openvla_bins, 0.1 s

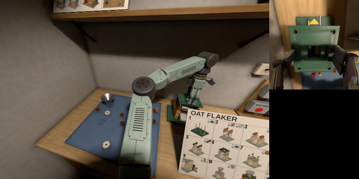R 362 53 588, 0 83 56, -29 53 -79, 91. Base. Camera 551, 0 -83 -56

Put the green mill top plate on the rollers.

128 129 129 128 128 128 172 128 128 128
